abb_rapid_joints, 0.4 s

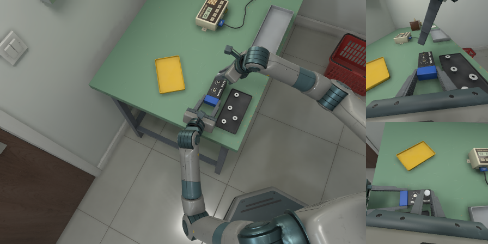R joints 63 2 -54 85 -138 91 24, 718 123 97, 40 30 -87, 62 -79 1, 19. L joints 10 20 -2 116 -129 64 -25, 648 181 21, 69 -58 -42, -64 -77 0, 60. Torso joints 667. Camera 157 380 1088, 37 -5 -93, -26 -96 -6
T_ROB_R: MoveAbsJ [62.8,1.5,-54.4,84.8,-138.4,90.7,24.1], vmax, fine, tool0;
T_ROB_R: g_MoveTo 19.2;
T_ROB_L: MoveAbsJ [10.3,19.8,-2.5,116.2,-128.5,64.1,-24.8], vmax, fine, tool0;
T_ROB_L: g_MoveTo 59.6;
Set_torso [667.4];

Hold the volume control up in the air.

T_ROB_R: MoveAbsJ [64.9,-1.1,-54.3,83.8,-140.6,94.0,30.2], vmax, fine, tool0;
T_ROB_R: g_MoveTo 0.0;
T_ROB_L: MoveAbsJ [11.8,19.7,-1.9,118.7,-131.1,66.9,-20.4], vmax, fine, tool0;
T_ROB_L: g_MoveTo 49.6;
